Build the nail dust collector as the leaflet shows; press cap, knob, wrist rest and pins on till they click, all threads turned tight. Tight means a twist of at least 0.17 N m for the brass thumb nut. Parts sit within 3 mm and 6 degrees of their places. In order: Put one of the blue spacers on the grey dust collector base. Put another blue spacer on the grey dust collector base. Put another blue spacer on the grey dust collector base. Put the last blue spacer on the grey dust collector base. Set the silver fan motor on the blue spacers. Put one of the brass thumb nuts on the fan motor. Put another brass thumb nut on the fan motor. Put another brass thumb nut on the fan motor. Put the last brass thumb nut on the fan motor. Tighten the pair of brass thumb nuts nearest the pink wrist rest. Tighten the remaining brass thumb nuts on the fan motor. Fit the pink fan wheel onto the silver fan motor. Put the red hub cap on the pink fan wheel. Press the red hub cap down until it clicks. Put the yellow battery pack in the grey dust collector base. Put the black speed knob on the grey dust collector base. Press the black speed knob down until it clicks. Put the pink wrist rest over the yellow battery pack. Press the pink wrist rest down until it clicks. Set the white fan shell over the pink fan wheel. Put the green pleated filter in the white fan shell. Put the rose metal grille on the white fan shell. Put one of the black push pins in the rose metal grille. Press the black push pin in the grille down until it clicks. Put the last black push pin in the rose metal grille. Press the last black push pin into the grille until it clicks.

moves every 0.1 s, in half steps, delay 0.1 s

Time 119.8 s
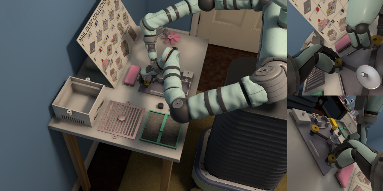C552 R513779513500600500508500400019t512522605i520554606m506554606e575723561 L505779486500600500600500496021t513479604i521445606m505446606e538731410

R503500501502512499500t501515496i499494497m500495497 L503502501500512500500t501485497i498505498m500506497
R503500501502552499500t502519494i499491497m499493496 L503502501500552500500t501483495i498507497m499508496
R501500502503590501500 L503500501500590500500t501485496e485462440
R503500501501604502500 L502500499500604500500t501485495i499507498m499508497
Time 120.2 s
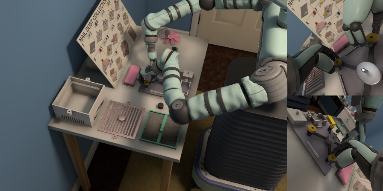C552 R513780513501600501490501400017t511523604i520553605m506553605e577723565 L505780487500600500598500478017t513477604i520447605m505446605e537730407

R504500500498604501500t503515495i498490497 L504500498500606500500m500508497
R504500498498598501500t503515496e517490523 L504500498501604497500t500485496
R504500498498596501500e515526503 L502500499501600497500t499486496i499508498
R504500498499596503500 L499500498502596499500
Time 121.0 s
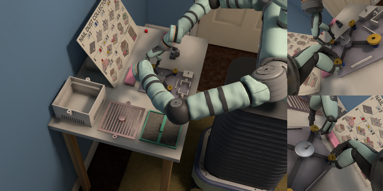C552 R513780513501600499400501502016t512524604i521553606m505553605e584728570 L505780486499600499484499401017t515476604i520446605m505446605e533719402

R502498499503550501500t500501500i500499500m500499500 L503500501502550499500t500499500i500501500m500501500
R501498497503496501500t500499500i500501500m500501500 L503500501499496498500t500501500i500499500m500499500
R501500497500438500500t500499500i500502500m500502500 L502500499498438501500t500501500i500498500m500498500
R502500499500406500500t501499500i500503500m500503500e518456558 L502500499498404501500t500501500i500497500m500497500
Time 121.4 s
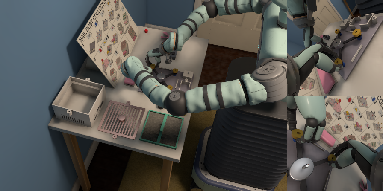C552 R513780513501600500407501537019t511522605i521554606m505554605e581733563 L505780487500600500449500414019t515477605i520446605m505446606e533721410

R502500499500402500500t501498500i500503500m500503500 L502500499500398500500t500502500i499498500m500497500
R502500499500404500500t501496500i500505500m500505500 L503502501502404499500t500504500i499497500m500497500
R501500502498406501500t501497500 L505502502502410499500e503498480
R501502502497410499500i499503500m501502500 L503502501500410500500t499502500i500498500m500498500
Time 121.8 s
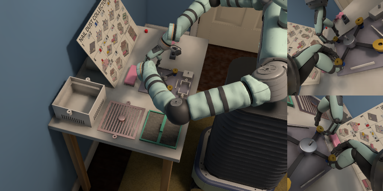C552 R513780513501600501403501476023t512521605i521557606m505557605e585724574 L505780486500600498511498401023t515479605i520443605m505443606e533715398

R500500500497408499500m501501500 L500500500501404502500
R500498500500400500500 L499500498501398502500
R500500500498394501500 L499500498499392503500t499500500
R502500499498390501500 L499500498499388503500
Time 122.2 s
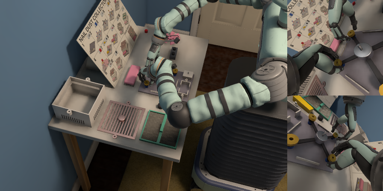C552 R513780513501600502450502413029t513518605i520560606m506560605e582720573 L506780487501600500579499439028t514481605i520440606m505440606e535722400

R503500496498410501500t500506500i500493500m500495500 L500502500499408503500t499494500i500506500m501506500
R503498496 L502502499498456501500t499495500
Rt500506500i500493499m500495500 Lt500495500i500506500m500506500
Rt500500499i500492499m500495500 Lt500500499i500506500m500506500
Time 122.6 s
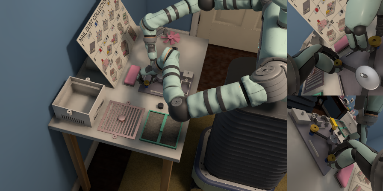C552 R513780513500600500507500400025t513521605i520558606m506558605e575722562 L505780487501600501600499494024t513479605i520443606m505443606e537729411

Ri500498500m500495500 Li500506500m500501500
R502502499500500500500t501504499i500498499m500499499 Lt500493498i500503498m500503498
Rt501511498i499496498m500497498 Lt501486497i499505498m500505497
Rt501517496i499493497m499495497 Lt501481495i499507497m499508496
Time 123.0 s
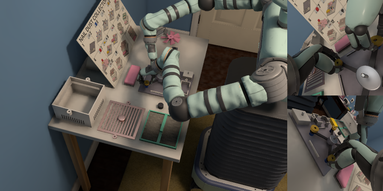C552 R513779513500600500508500400020t513521604i521553606m506554606e575722561 L505780486501600500600499496020t513479604i520447606m506447606e537729411

R503500501500520500500t501514497i499494498m499495498 L503500501498522501500
R500500500500564500500t501512497 L503500501500566500500i499509497
R500502500500596500500 L502500499501598502500
R503502501500604500500t501512496i498493498 L504500498501606502500i498509497
